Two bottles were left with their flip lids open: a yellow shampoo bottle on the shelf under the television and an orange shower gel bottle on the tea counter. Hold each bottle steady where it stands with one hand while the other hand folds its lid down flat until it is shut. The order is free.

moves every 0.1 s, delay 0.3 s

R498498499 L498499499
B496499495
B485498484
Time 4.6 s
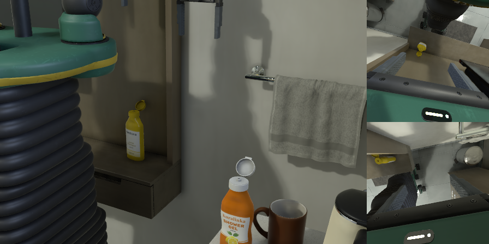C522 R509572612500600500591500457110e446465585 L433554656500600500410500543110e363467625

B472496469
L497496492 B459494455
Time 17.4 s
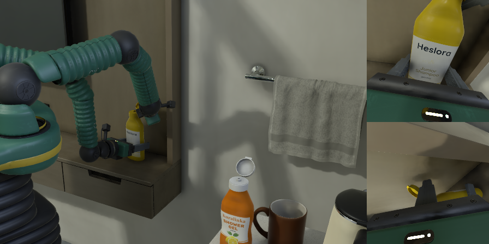C522 R462659673488544589539584463000e455570562 L453690673557521580581500442077e404599609

hold
hold
R498497499
L499497499
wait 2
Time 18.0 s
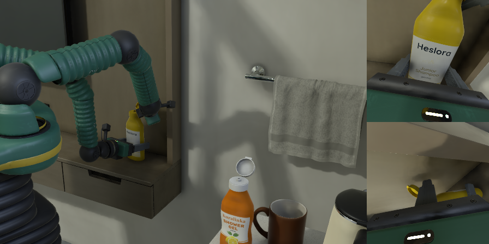C522 R462659673488544589539584463000e455570562 L453690673557521580581500442077e404598609

R500494499500501500500
R501488500
R502481501
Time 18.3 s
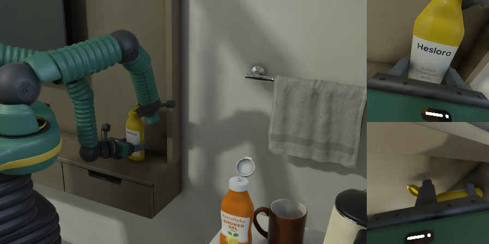C522 R461659673488544589539584463000e455569562 L453690673557521580581500442077e404598609

R501477501
R494475499
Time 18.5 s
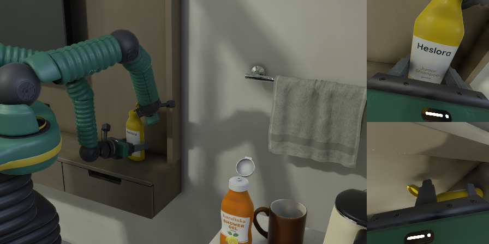C522 R461659673488544589539584463000e455569561 L453690673557521580581500442077e404598609

R486478496
R480486494
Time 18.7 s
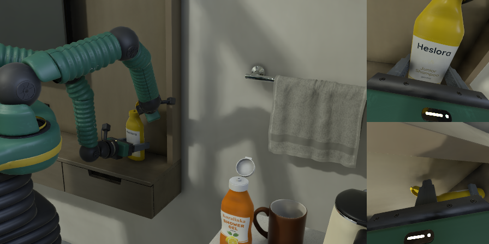C522 R462656673489545589538584462000e455566561 L453690673557521580581500442077e404598609

R476495493
R476499489
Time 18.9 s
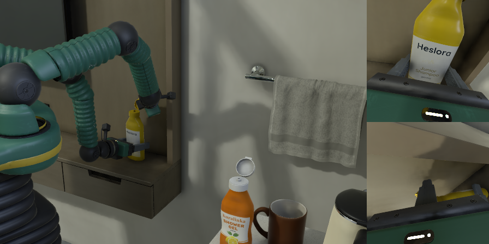C522 R462650673489545589538584462000e455562560 L453690673557521580581499442077e404598609

R480499486
R486501487
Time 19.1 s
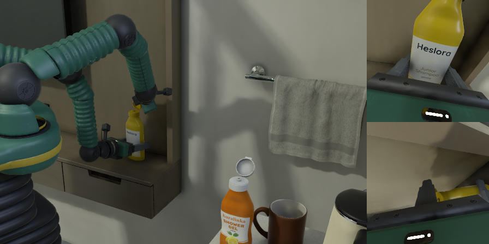C522 R458647672489545589538584462000e453558560 L453690673557521580582499442077e404598609

R490504490
R495506494
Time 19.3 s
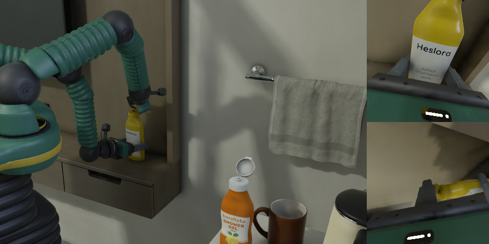C522 R453647670489545589538584462000e452556560 L453690673557521580581500442077e404598609

R497507497
R499508498
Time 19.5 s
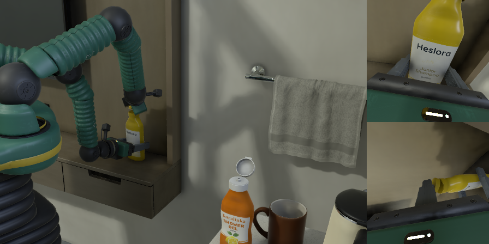C522 R451647668489544589538584462000e451554560 L453690673557521580581500442077e404598609

R499510498
R499511498
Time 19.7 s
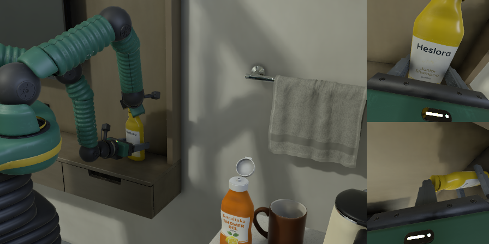C522 R449649666489544589538584463000e451554560 L453690673557521580581500442077e404598609

R499512499
R499512499
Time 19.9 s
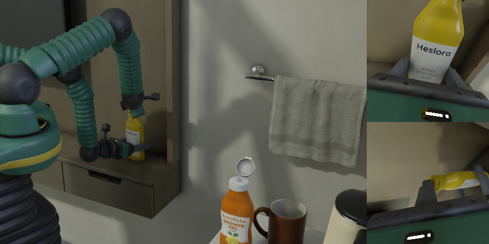C522 R449650666489543589538585463000e451555561 L453690673557521580581500442077e404599609

hold
hold
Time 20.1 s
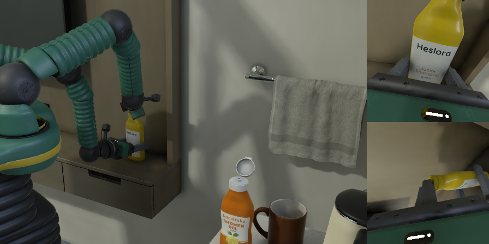C522 R449650666489543590538585464000e451556561 L453690673557521580581500442077e404599609

R498513499
R498514499
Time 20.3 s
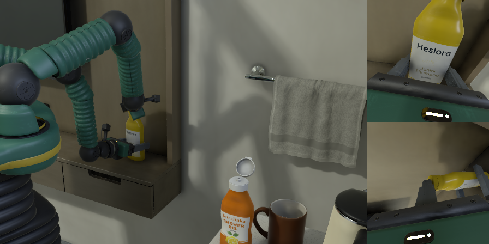C522 R449650666489542590538585465000e451557561 L453690673557521580581500442077e404599609

R498515499
R498516499
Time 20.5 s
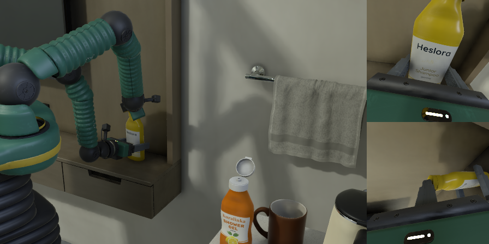C522 R449650666489542590538586465000e451557561 L453690673557521580581500442077e404599609

hold
hold
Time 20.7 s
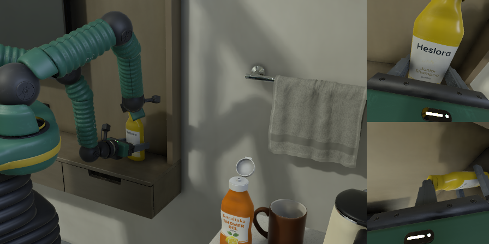C522 R449651666489541590538586465000e452557561 L453690673557521580581500442077e404599609

R499517499 L500497500
R498518499
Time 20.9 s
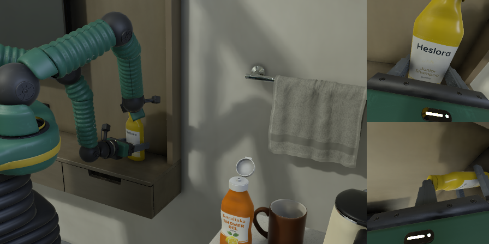C522 R449651666489541591538586466000e452558561 L453690673557521580581500442077e403599609

R498519499
R498520499
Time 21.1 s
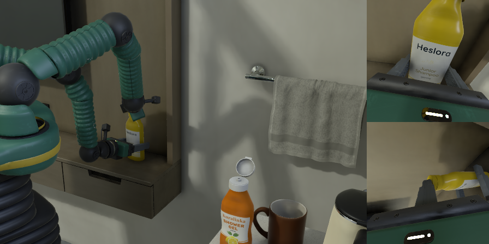C522 R449651666489541591538586466000e452558561 L453690672557521580581500442077e403599609

hold
hold
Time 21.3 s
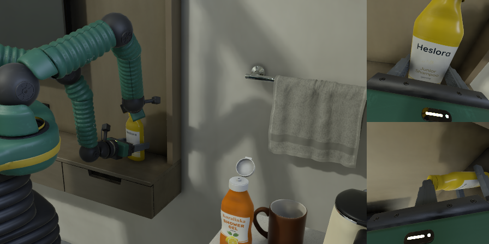C522 R449651666489540591538586466000e452558561 L453690672557521580581500442077e403599609

R498521499
R498522500
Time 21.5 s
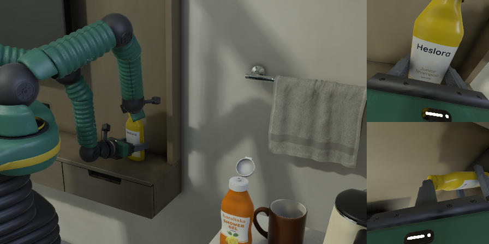C522 R449651666489540591538586467000e452559561 L453690672557521580582500442077e403599609

R498523500
hold
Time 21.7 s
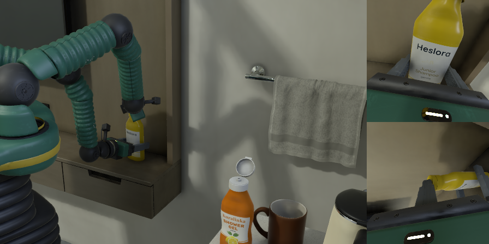C522 R449651666489540591538587467000e452559561 L453690672557521580582500442077e403599609

R498523499
hold
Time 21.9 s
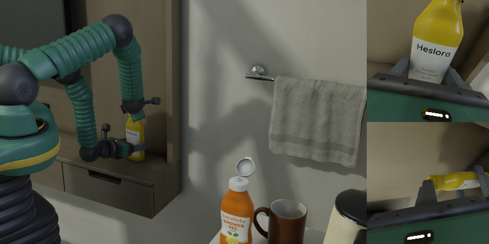C522 R449651666489539591538587467000e452559561 L453690672557521580582500442077e403599609

hold
R498525499
R497527498
R497529498
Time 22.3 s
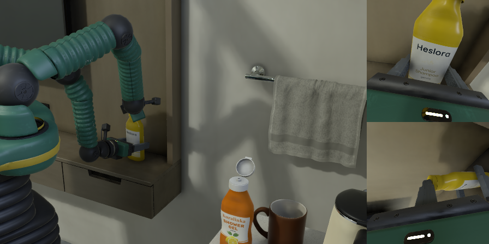C522 R449651666489539591538587468000e452559561 L453690672557521580582500442077e403599609

R497529498
R497528498
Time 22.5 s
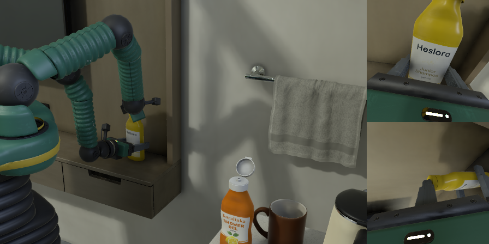C522 R449651666489539592538587468000e452559561 L453690672557521580582500442077e403599609

hold
hold
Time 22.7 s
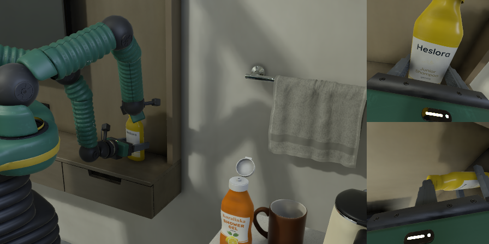C522 R449651665489538592538587469000e452560562 L453690672557521580582500442077e403599609

R497509498e497492499 L500499501500500500508
R497490498e495477494 L500499501500500500532
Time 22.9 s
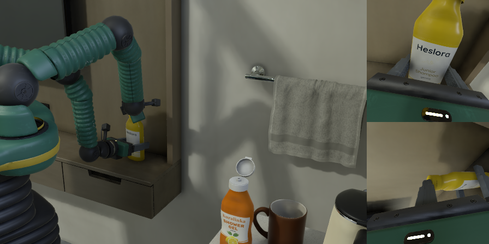C522 R449651665489538592537587469000e452560562 L453690672557521580582500442077e403599609

R498476500491496496500e494469490 L501499501
R498465500492492493500e495467487 L499499499
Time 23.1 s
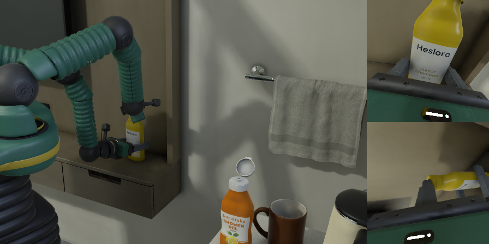C522 R449651665489538592537587468000e452560562 L453690672557521580582500442077e403599609

R499462492492489492500 L496497495
R504463484492489491500 L493495491
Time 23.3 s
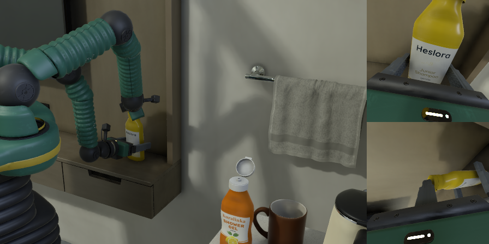C522 R449649665488543589538585464000e452556560 L454690673557521580582500442098e404599609

R511468479492489491500 L488493483
R515473475492488491500 L483491476
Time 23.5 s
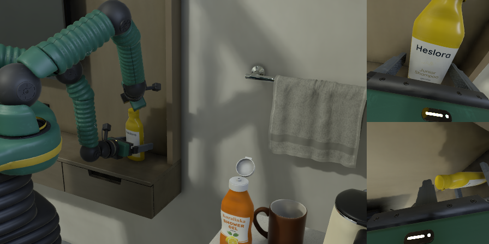C522 R448642665485549586545581462000e451549557 L454690673557521580582500442109e404598609

R517476472492488491500 L477486470e505486493
R516477470492488492500 L475480465500501500500e506481491
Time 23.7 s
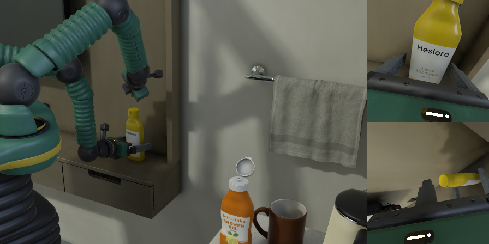C522 R450634661482555582554575462000e451542553 L452689670557521580582500442109e404598608

R517479469492488492500 L482473459500504501500e506476490
R518480468491488492500 L492469455499507502460e505468492
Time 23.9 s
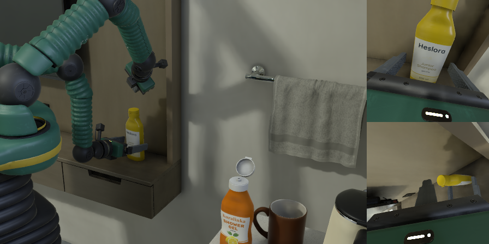C522 R454629656479560577562569463000e448536549 L448687665557521580581500442109e405595606

R518481467491488491500e493493499 L502467454499509502460e503466494
R519482467491488491500e493492495 L509467454498510502460e500466497
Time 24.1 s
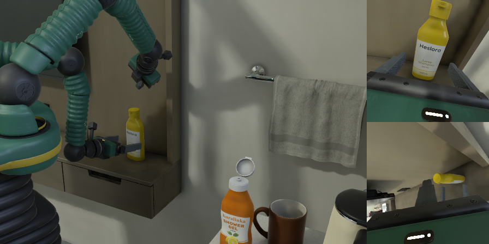C522 R458624650477566572569563464000e444531548 L443682657558522579581500441109e407591605

R519482467492488492500e495493496 L514467454498510503471e498465496
R520482467492488492500 L517468454499510503500e497466495
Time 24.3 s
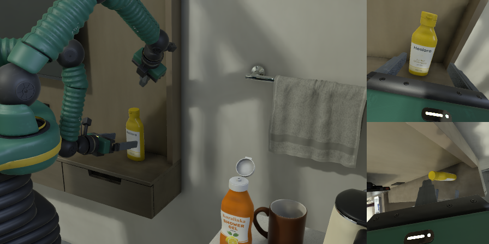C522 R461621645476570567574558466000e441527546 L442677649561523576578501437106e408584603

R520483467491488492500 L519468454499510503500e496466492
R520484467491488491500 L519468455498510502500e494466492
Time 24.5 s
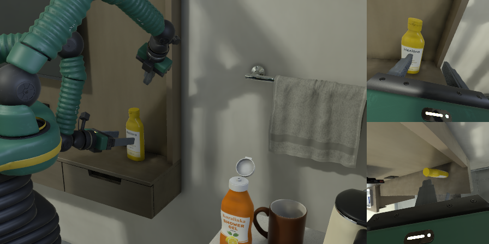C522 R466616637475577559582549471000e439525545 L445669637567526570572501431070e408576602

R520484466492488491500 L520468455498510502500e493466489
R520484466492488492500 L520469455498510503500e491468491
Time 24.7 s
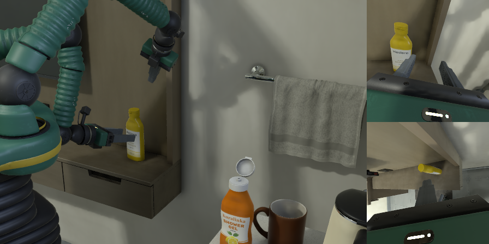C522 R471613630475581553587543475000e438524543 L449662628571529565567502426062e407568601

R520483466491488492500 L521469455498510503500e489469495
R521484467491488491500 L522469456498510503500e487471497
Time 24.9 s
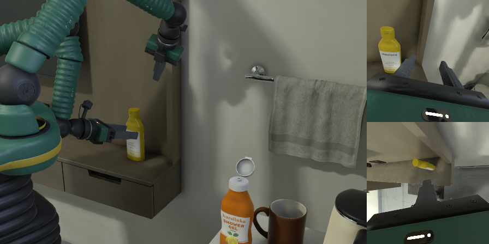C522 R475609623476586546591535481000e438522542 L453656618574531559562502421062e406561599

R521485467492488491500 L522469456498510503500e486471496
R521485467492488492500 L521469456498510502500e487475497
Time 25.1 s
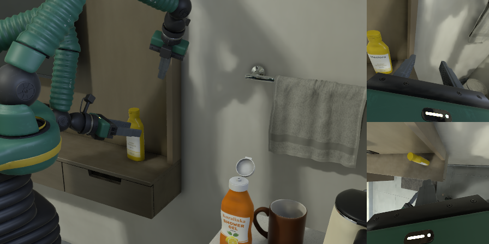C522 R479607618478588541594531485000e438522541 L456651611577533555557502418062e404554596

R520484467491488492500 L521469456498510502500e487477497
R521484467491488491500 L522469456498510503500e487479497
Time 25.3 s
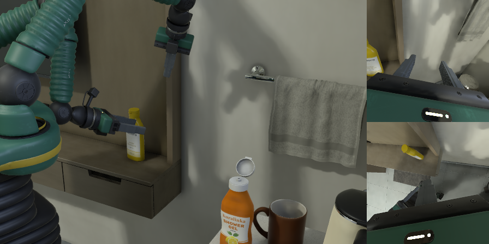C522 R485603609481593532597522494000e438521540 L463643599580536547550503413062e402547595

R521484467492488491500 L523469456497510503500e487481497
R521484468492489492500 L522470457497510502500e489485499
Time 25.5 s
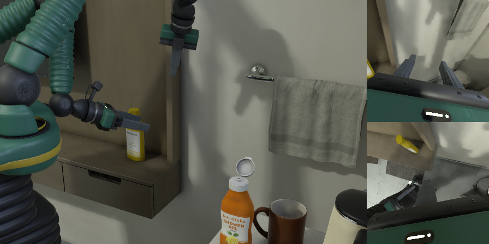C522 R490600602484595525599516501000e438521539 L467637590583538541543502410062e399542594

R518486472493491493500 L519473463498509502500e491489498
R514489478494492494500 L515478470499507502500e494494501
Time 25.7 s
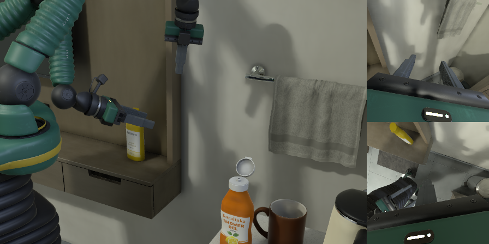C522 R494597597488597520599511507000e438521538 L471632583584540536539502408062e396537593

R509492485496494495500 L510484479499505501500e497497502
R505494490498496497500 L506490487499503500500
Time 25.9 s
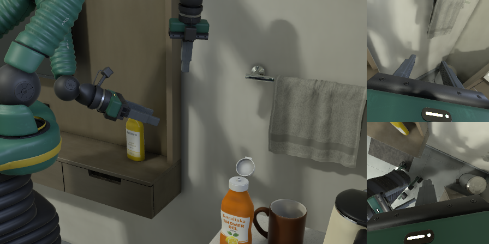C522 R500593589493599512598505517000e439520537 L478625571586543528531501405062e394533593

R502496495 L502494494499502500500
R500498499499500499500
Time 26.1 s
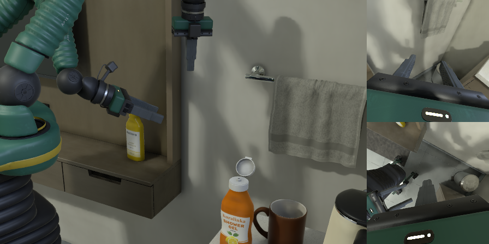C522 R503592584497600508598501522000e439520537 L481621566586545524526501404062e392532592

hold
hold
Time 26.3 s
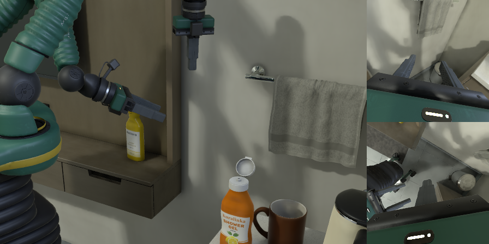C522 R504591583498600507597500524000e438520536 L482619563587545522525500403062e392531592

hold
hold
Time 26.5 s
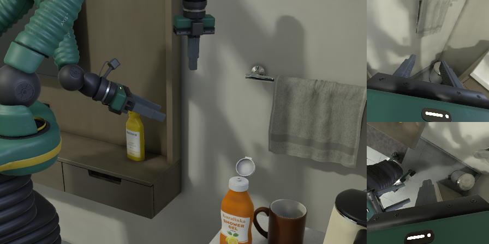C522 R504591583499600507597500524000e439520536 L482619563587545521524500403062e392531592

R497499500 L498499501
R497499501 L498500501
L498500501
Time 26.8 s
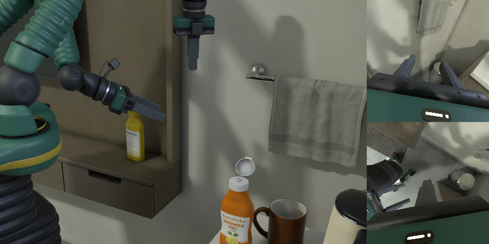C522 R504591583499600507597500524000e438520536 L482619563587545521524500403062e392531592

hold
hold
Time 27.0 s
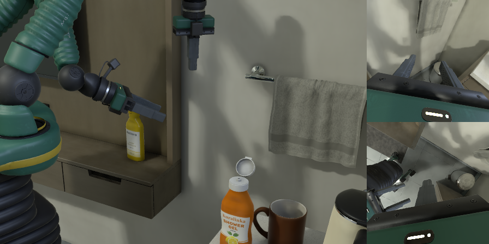C522 R504591583499600507597500524000e438520536 L482619563587545521524500403062e392531592

hold
Le503506508
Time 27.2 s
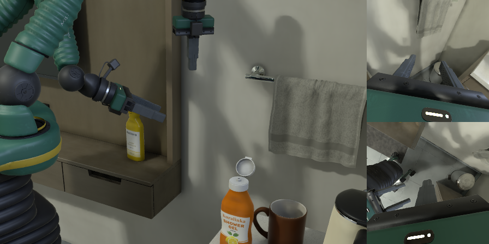C522 R504591583499600507597500524000e438520536 L482619564587545521524500403062e392531592

Le505511515
Le505511516
hold
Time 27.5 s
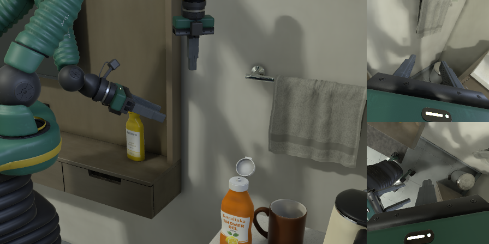C522 R504591583499600507597500524000e438520536 L482620564587545521524500403062e392531592

hold
hold
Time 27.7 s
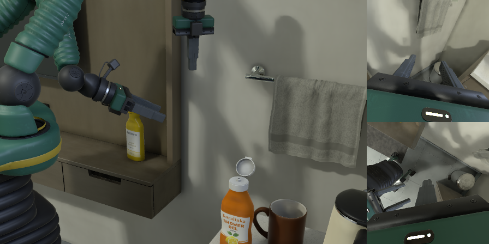C522 R504591583499600507597500524000e438520536 L482620563586545522524500403062e393533595

hold
B502499494
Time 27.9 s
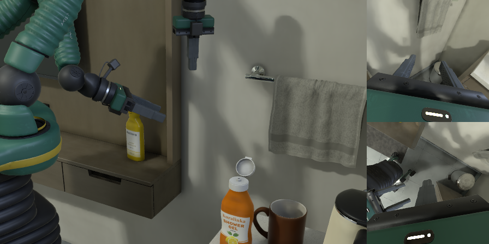C522 R504591583499600507597500524000e438520536 L482620564586545521524500403062e393535597

B505497483
B509496472
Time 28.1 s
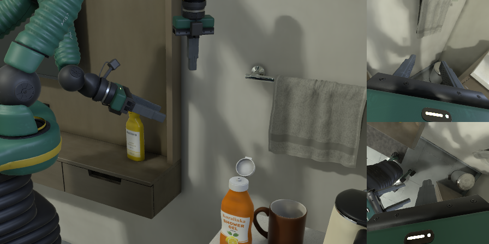C522 R504591583499600507597500524000e438520536 L482620564587545521524500403062e393535597

B512494461
B515492451
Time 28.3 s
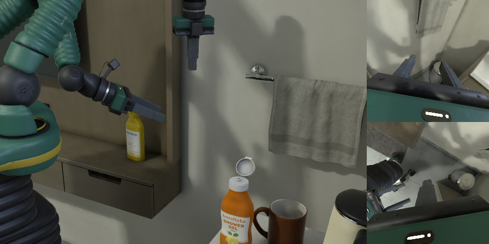C522 R504591582499600507597500523000e439520536 L482619563587545521523500403062e394535597

B517490442
B519489435
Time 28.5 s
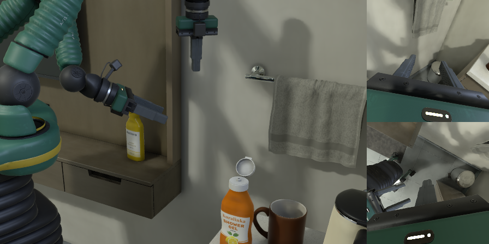C522 R508591577499600507598499519000e441520533 L485619558588545517519500402062e399535596

B520489430
B522488426
